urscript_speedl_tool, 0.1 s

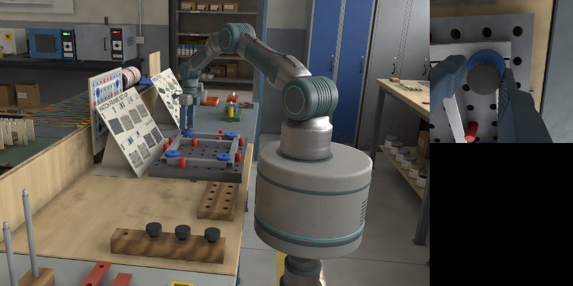R -103 498 1804, 0 100 1, 45 -1 89, 47. Base. Camera 598, 1 31 95, 100 -2 0

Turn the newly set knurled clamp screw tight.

speedl(in_tool([0.041, -0.001, 0.002, 0.04, 0.01, -1.89]), a=5)
rq_move(123)
set_base([0.000, 0.000, 0.00])
